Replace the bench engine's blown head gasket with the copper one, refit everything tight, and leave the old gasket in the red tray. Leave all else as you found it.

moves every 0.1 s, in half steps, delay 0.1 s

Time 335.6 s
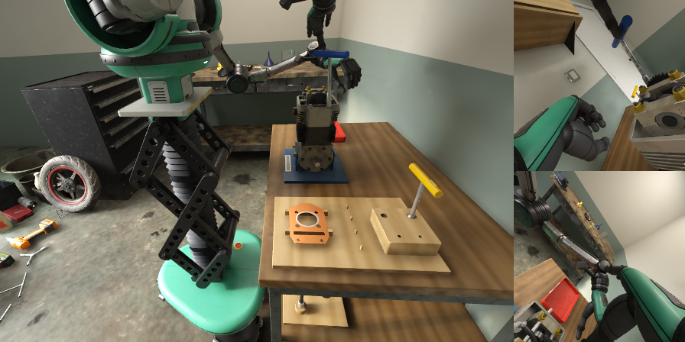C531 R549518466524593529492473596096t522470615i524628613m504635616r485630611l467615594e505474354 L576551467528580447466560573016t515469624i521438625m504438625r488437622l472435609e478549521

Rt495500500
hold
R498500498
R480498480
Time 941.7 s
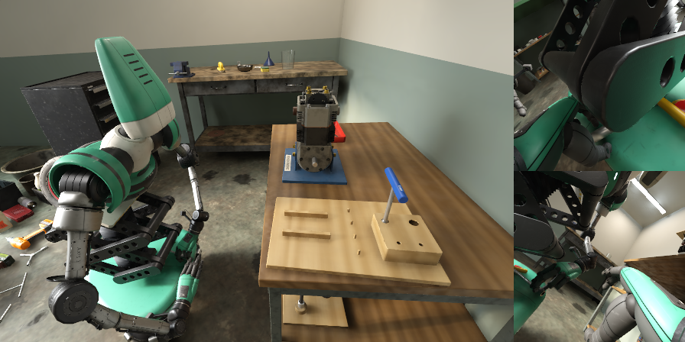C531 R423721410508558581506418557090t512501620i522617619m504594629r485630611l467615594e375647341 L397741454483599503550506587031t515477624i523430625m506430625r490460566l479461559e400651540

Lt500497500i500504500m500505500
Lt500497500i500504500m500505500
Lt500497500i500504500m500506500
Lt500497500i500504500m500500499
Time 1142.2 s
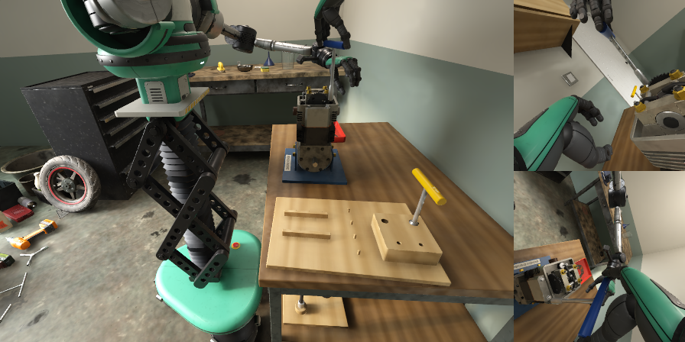C531 R553515435542590512475499597096t519487620i523618619m504616625r485630610l466616593e495482339 L577551465525580446470560574042t515482624i521425625m504424625r491459557l479459552e487514549

hold
hold
hold
R496500504
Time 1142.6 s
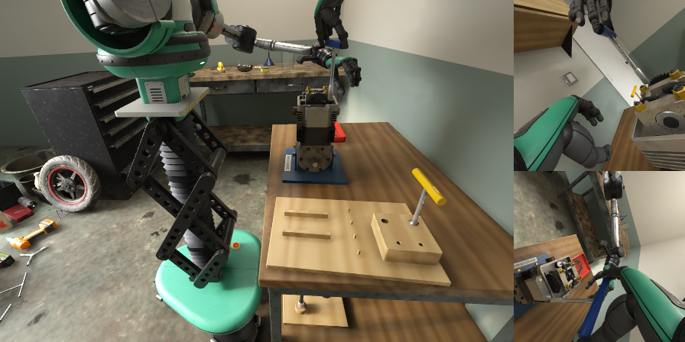C531 R553515435542590509481499598096t519487620i523618619m504616625r485630610l466616593e494480338 L577551465525580446470560574042t515482624i521425625m504424625r491459557l479459552e487514549

R494500506500500504500
R496510506
R498518502
R500518500
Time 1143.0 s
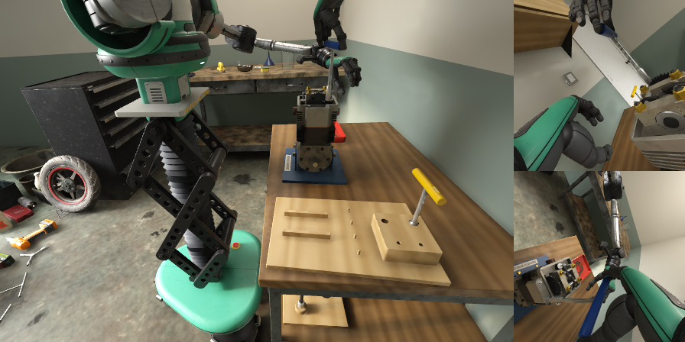C531 R552517436541591509481499598096t519487620i523618619m504616625r485630610l466616593e495481339 L577551465525580446470560574042t515482624i521425625m504424625r491459557l479459552e487514549

R500508498
R500502498
R498502500
hold
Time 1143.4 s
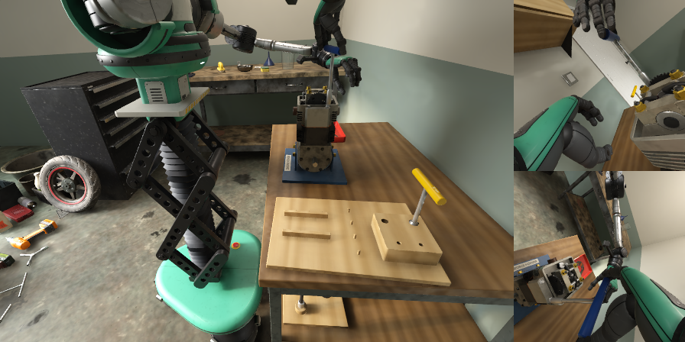C531 R553518436541591509481499598096t519487620i523618619m504616625r485630610l466616593e495482338 L577551465525580446470560574042t515482624i521425625m504424625r491459557l479459552e487514549

hold
hold
R500496500
Re498492498
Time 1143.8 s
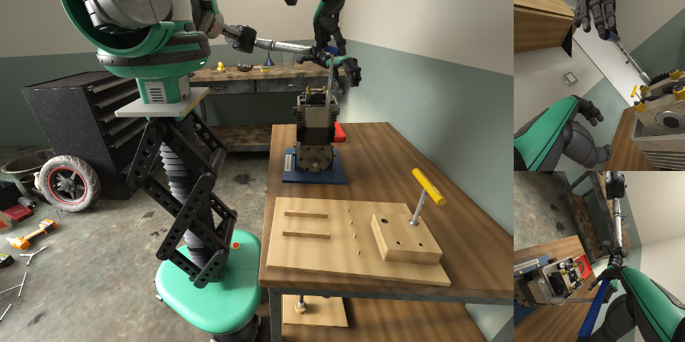C531 R553518436541591509481499598096t519487620i523618619m504616625r485630610l466616593e495482339 L577551465525580446470560574042t515482624i521425625m504424625r491459557l479459552e487514549

R500498500
R500500500
R498504500
R500504500
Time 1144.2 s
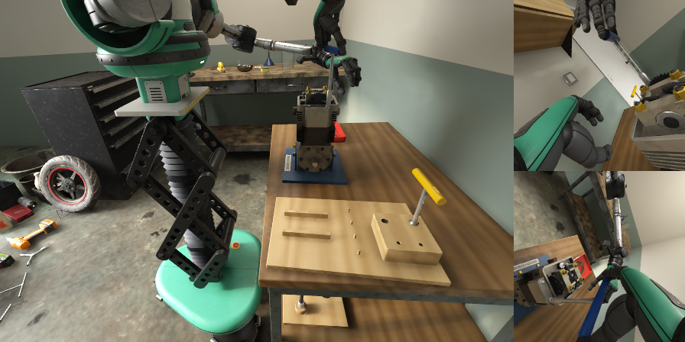C531 R553519436541591509481499598096t519487620i523618619m504616625r485630610l466616593e495481339 L577551465525580446470560574042t515482624i521425625m504424625r491459557l479459552e487513549

hold
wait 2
R500496500
R500492500
R500492500
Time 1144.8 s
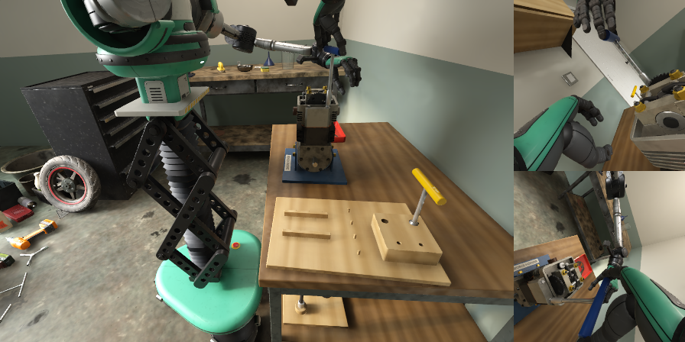C531 R553519436541591509481499598096t519487620i523618619m504616625r485630610l466616593e495481339 L577551465525580446470560574042t515482624i521425625m504424625r491459557l479459552e487514549

R498494500
hold
R498500500
R500502500
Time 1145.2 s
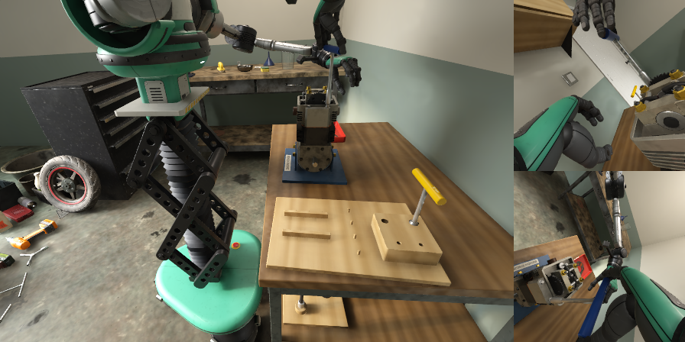C531 R552518436541591509481499598096t519487620i523618619m504616625r485630610l466616593e495481339 L577551465525580446470560574042t515482624i521425625m504424625r491459557l479459552e487514549

R500504500
R500504500
R498504500
hold
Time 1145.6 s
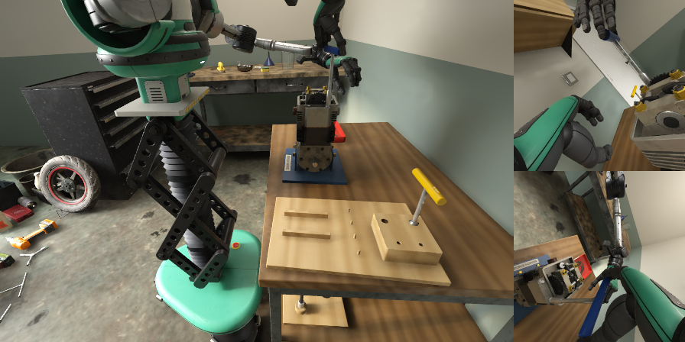C531 R553519436541591509481499598096t519487620i523618619m504616625r485630610l466616593e495481339 L577551465525580446470560574042t515482624i521425625m504424625r491459557l479459552e487514549

hold
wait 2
R500496500
R500492500
R500492500
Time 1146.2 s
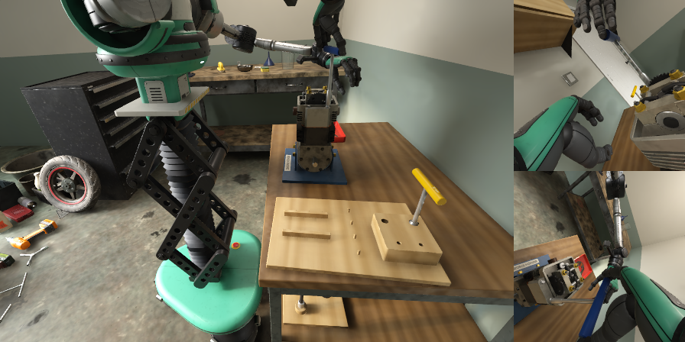C531 R552519436541591509481499598096t519487620i523618619m504616625r485630610l466616593e495481338 L577551465525580446470560574042t515482624i521425625m504424625r491459557l479459552e487514549

hold
hold
R498500500
R498502500
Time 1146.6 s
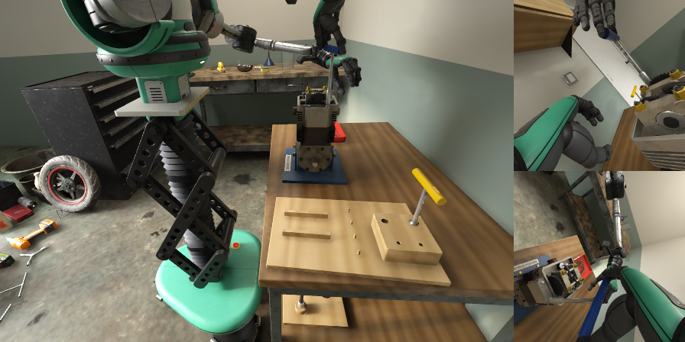C531 R552518436541591509481499598096t519487620i523618619m504616625r485630610l466616593e495481339 L577551465525580446470560574042t515482624i521425625m504424625r491459557l479459552e487514549

R500504500
R500504500
hold
R498502500
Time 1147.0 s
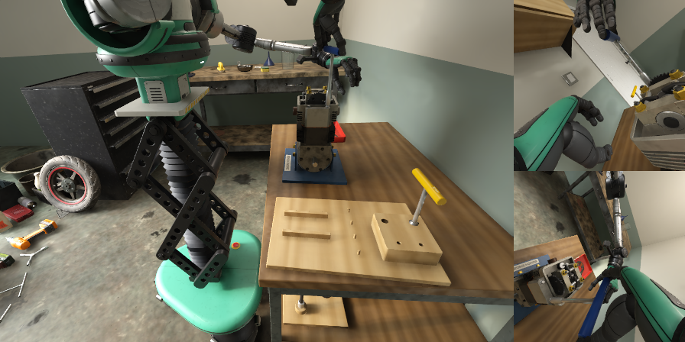C531 R553519436541591509481499598096t519487620i523618619m504616625r485630610l466616593e495481338 L577551465525580446470560574042t515482624i521425625m504424625r491459557l479459552e487514549

hold
hold
R500502500500510502500
R500502500500520502500
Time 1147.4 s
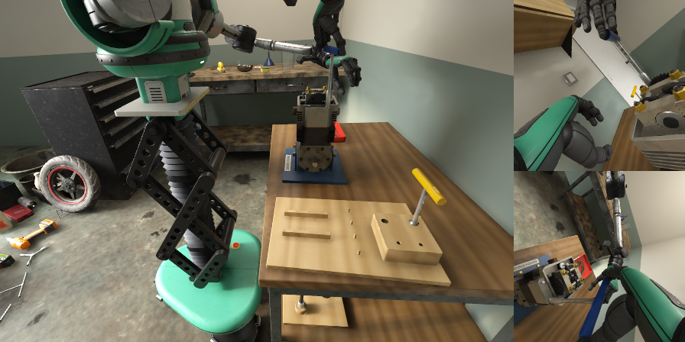C531 R552519436541591508483499598096t518487620i523618619m504616625r485630610l466616593e494481338 L577551465525580446470560574042t515482624i521425625m504424625r491459557l479459552e487514549

R500502502500526500500
R500502502500528500500e494476496
R500502500500526500500
R500502500500522500500
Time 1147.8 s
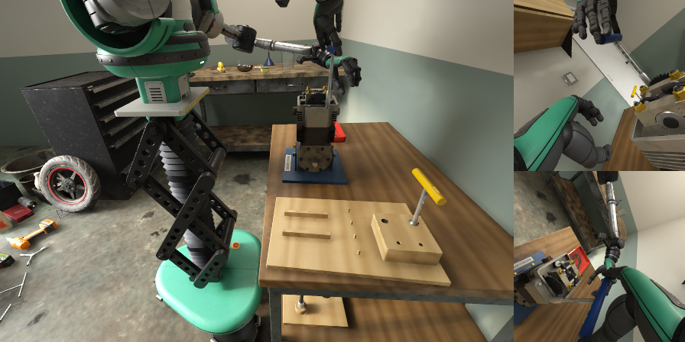C531 R552519436541591502499499600096t518487620i523618619m504616625r485630610l466616593e494479338 L577551465525580446470560574042t515482624i521425625m504424625r491459557l479459552e487514549

R500502500500514500500
hold
hold
hold
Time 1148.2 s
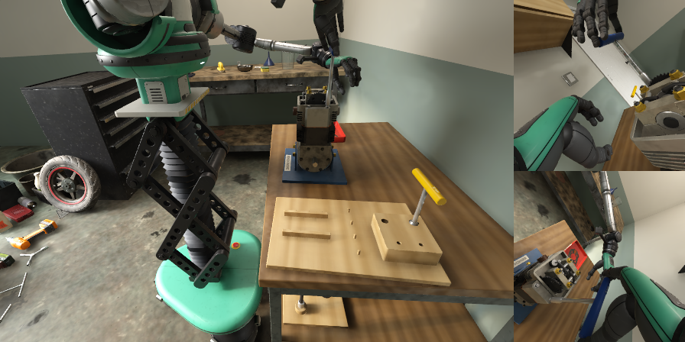C531 R552519436541591498507499600096t518487620i523618619m504616625r485630610l466616593e493476338 L577551465525580446470560574042t515482624i521425625m504424625r491459557l479459552e487514549

R500488500
R500478500
R500478500
hold
hold
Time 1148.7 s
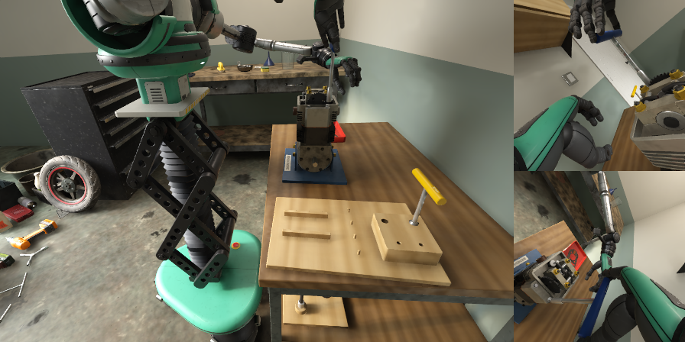C531 R552516436541591498507499600096t519487620i523618619m504616625r485630610l466616593e493475338 L577551465525580446470560574042t515482624i521425625m504424625r491459557l479459552e487514549

hold
R500498500500484500500
R498498498500466500500
R498498496500454500500
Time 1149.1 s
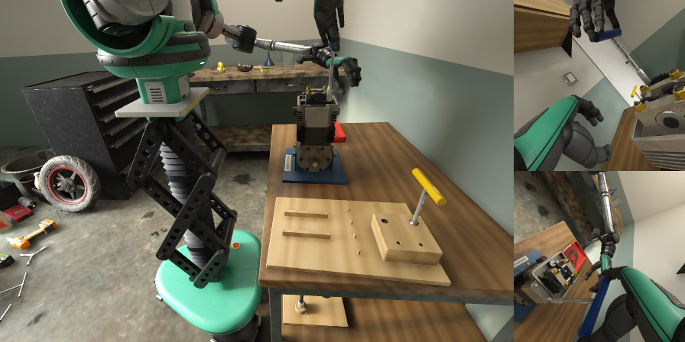C531 R552516436541591501500499600096t519487620i523618619m504616625r485630610l466616593e494477338 L577551465525580446470560574042t515482624i521425625m504424625r491459557l479459552e487514549

R498498496500450500500
R498498498500446500500
R498496498500446500500
R500496498500446500500e518518523
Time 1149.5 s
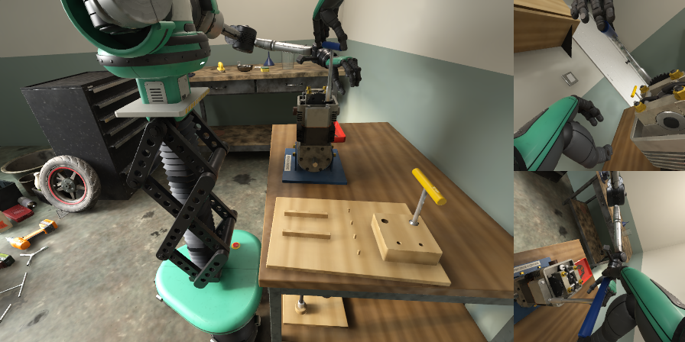C531 R552516436539591516465499594096t519487620i523618619m504616625r485630610l466616593e496484340 L577551465525580446470560574042t515482624i521425625m504424625r491459557l479459552e487514549

R500498498500446500500
R500498498500446500500
R500496498500448498500
R500496498500448498500e526500544
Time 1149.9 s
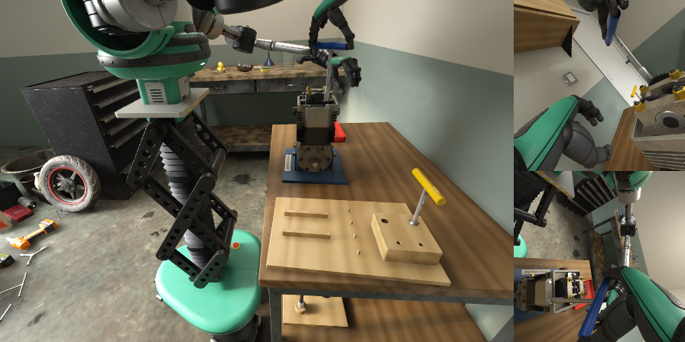C531 R552515436532591528437498578096t519487620i523618619m504616625r485630610l466616593e500486345 L577551465525580446470560574042t515482624i521425625m504424625r491459557l479459552e487514549

R500498498498448500500
R500496500498454500500
R500498500500462500500
R500498500500478500500
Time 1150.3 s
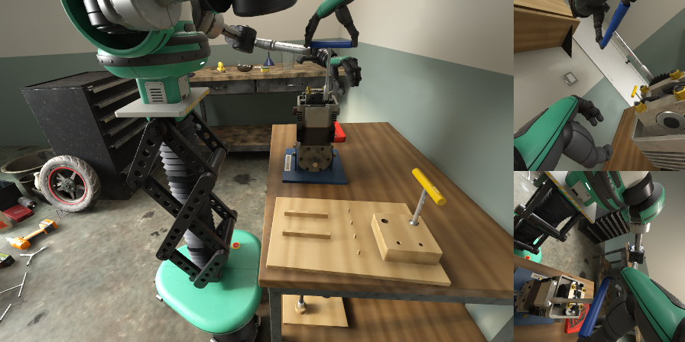C531 R551515436521591537414499551096t519487620i523618619m504616625r485630610l466616593e504486354 L577551465525580446470560574042t515482624i521425625m504424625r491459557l479459552e487514549

hold
hold
hold
R508498499500498498500
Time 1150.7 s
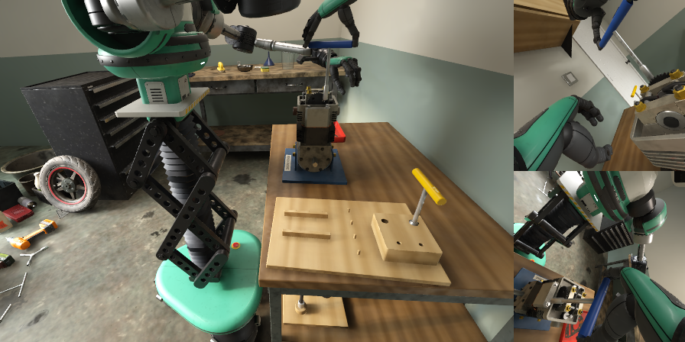C531 R551515436517590539409499542096t519487620i523618619m504616625r485630610l466616593e506486357 L577551465525580446470560574042t515482624i521425625m504424625r491459557l479459552e487514549

R516500499
R514510501
R506518502500498500500
R500518500
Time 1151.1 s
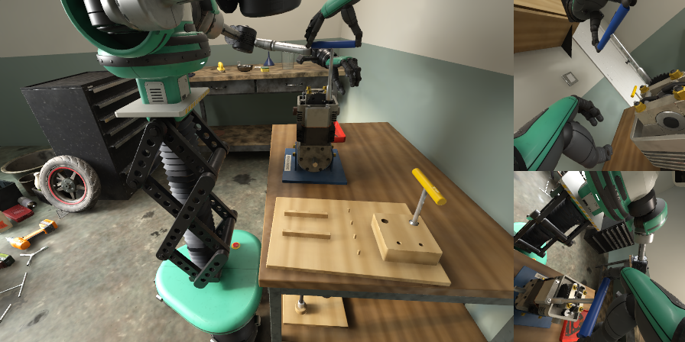C531 R554516436517590539409499541096t519487620i523618619m504616625r485630610l466616593e506487359 L577551465525580446470560574042t515482624i521425625m504424625r491459557l479459552e487514549

R500508498
R498504498
hold
hold
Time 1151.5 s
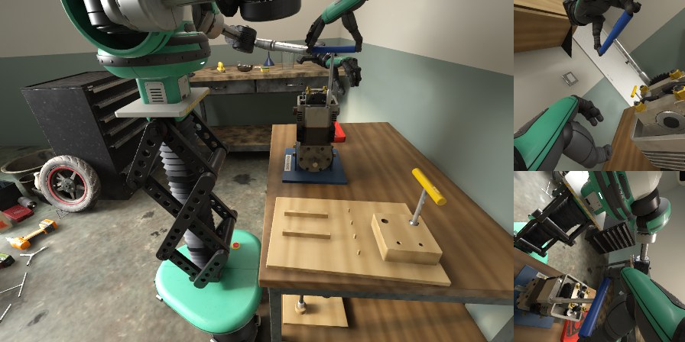C531 R554518436517590540409499541096t519487620i523618619m504616625r485630610l466616593e506488359 L577551465525580446470560574042t515482624i521425625m504424625r491459557l479459552e487514549

R500498500
hold
hold
hold
R498494502500504500500
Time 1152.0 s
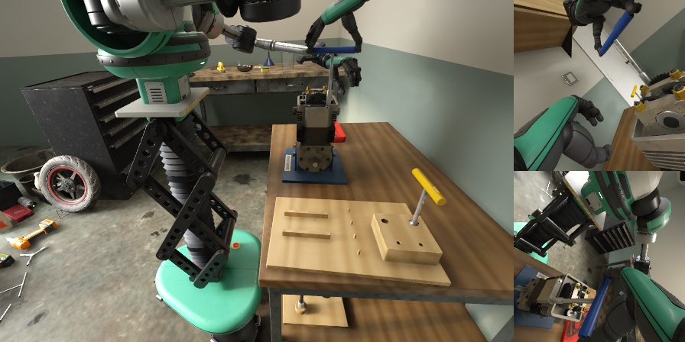C531 R554518436517590539409499541096t519487620i523618619m504616625r485630610l466616593e506488359 L577551465525580446470560574042t515482624i521425625m504424625r491459557l479459552e487514549

R498492502
R500494502502504500500
R500498500
hold
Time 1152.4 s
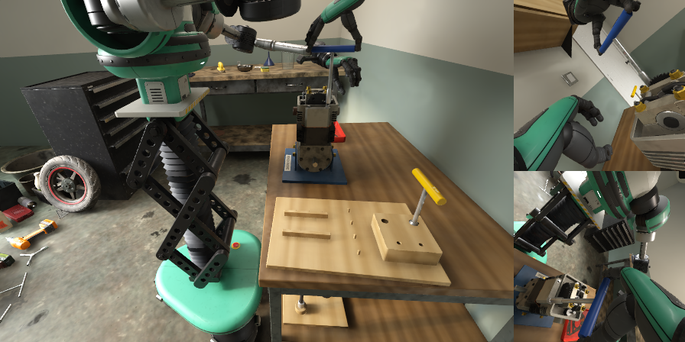C531 R554517436518590540410499543096t519487620i523618619m504616625r485630610l466616593e506488358 L577551465525580446470560574042t515482624i521425625m504424625r491459557l479459552e487514549

R500500500e500494500
R500502500e500494500
R498502500
hold
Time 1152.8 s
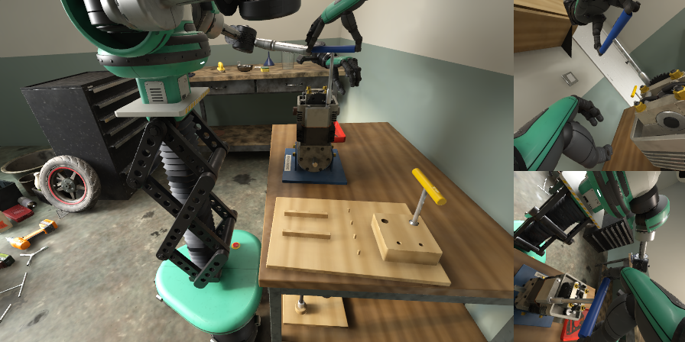C531 R554518436518590540410499543096t519487620i523618619m504616625r485630610l466616593e506487358 L577551465525580446470560574042t515482624i521425625m504424625r491459557l479459552e487514549

hold
hold
R500498500498498502500
R502498500
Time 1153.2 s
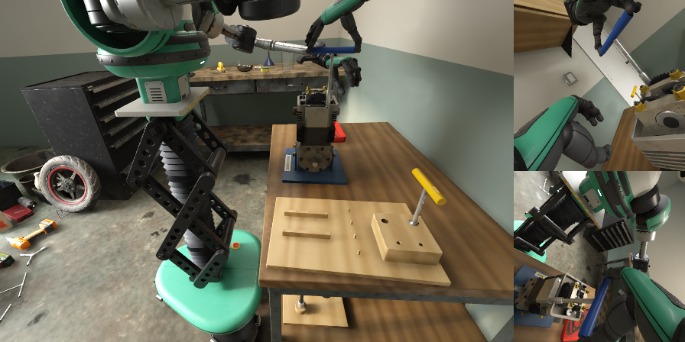C531 R554518436518590540410499543096t519487620i523618619m504616625r485630610l466616593e506487358 L577551465525580446470560574042t515482624i521425625m504424625r491459557l479459552e487514549

R500500500
R500502500
R498504498
R500506498
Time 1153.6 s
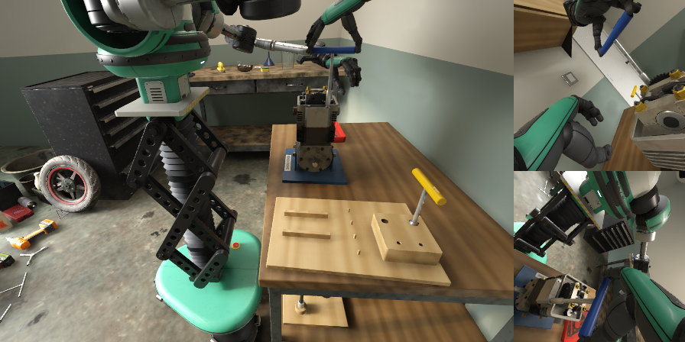C531 R554519436517590539409498542096t519487620i523618619m504616625r485630610l466616593e506487359 L577551465525580446470560574042t515482624i521425625m504424625r491459557l479459552e487514549

hold
R500504500
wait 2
R500498500
R500494500
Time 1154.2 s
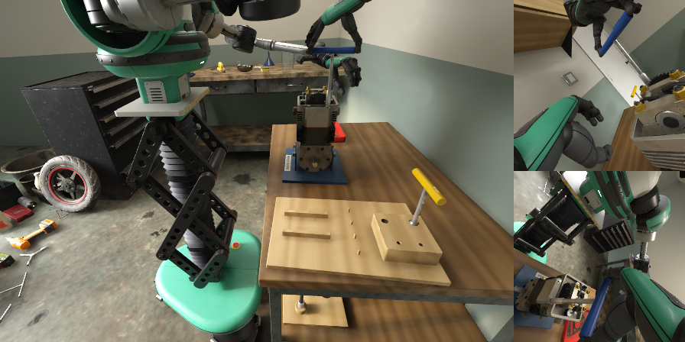C531 R554519436517590539409499542096t518487620i523618619m504616625r485630610l466616593e506488359 L577551465525580446470560574042t515482624i521425625m504424625r491459557l479459552e487514549

R500494500
hold
R498498498
R498500498
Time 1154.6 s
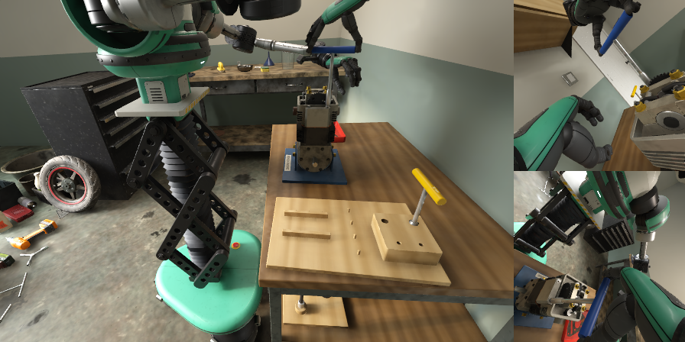C531 R554518436517590539409498542096t519487620i523618619m504616625r485630610l466616593e506487359 L577551465525580446470560574042t515482624i521425625m504424625r491459557l479459552e487514549

hold
R500502500
R500504500
R500506500
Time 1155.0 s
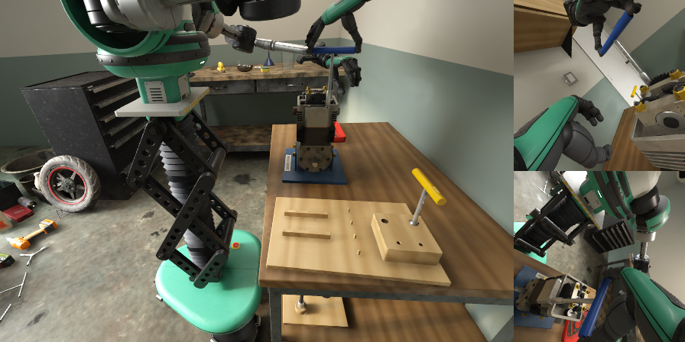C531 R554519436517590539409498542096t519487620i523618619m504616625r485630610l466616593e506487359 L577551465525580446470560574042t515482624i521425625m504424625r491459557l479459552e487514549

hold
hold
R500498500
R500494500
R500494502
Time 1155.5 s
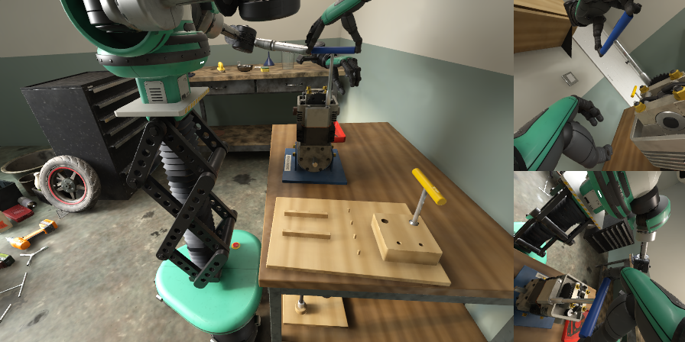C531 R554518436517590539409499542096t519487620i523618619m504616625r485630610l466616593e506488359 L577551465525580446470560574042t515482624i521425625m504424625r491459557l479459552e487514549

hold
hold
R498500500
hold
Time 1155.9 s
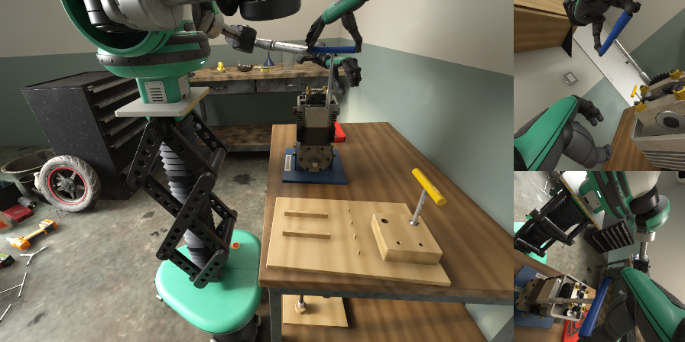C531 R554518436517590539409499542096t519487620i523618619m504616625r485630610l466616593e506487359 L577551465525580446470560574042t515482624i521425625m504424625r491459557l479459552e487514549

R500504498
R500504498
R500504500
R498504500
